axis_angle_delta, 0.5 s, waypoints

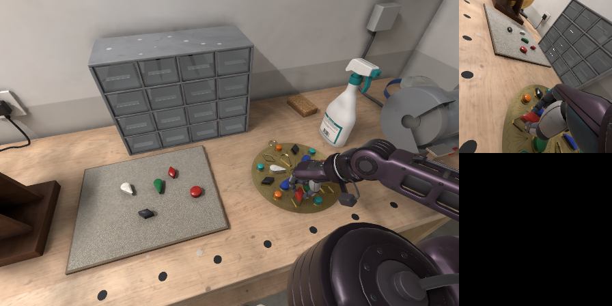R 225 -411 924, 0 0 -100, 98 18 0, 8, tips 13 25 104, 13 53 105, 5 38 52, -9 35 47, -18 35 43. Base. Head -43 46. Camera 107 -58 1408, 51 -47 -72, -68 -73 0

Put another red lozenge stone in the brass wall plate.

position: 0.0 0.0 -1.9; rotation: 0.51 -0.41 0.75 0.3; gripper: 0.0; thumb: 0.1 1.4 -0.5; index: 0.2 -1.4 -0.5; middle: 0.0 0.0 0.1; ring: 0.0 0.0 0.0; little: 0.1 0.0 0.1
base: 0.0 -0.1 0.0
head: 0.1 0.0
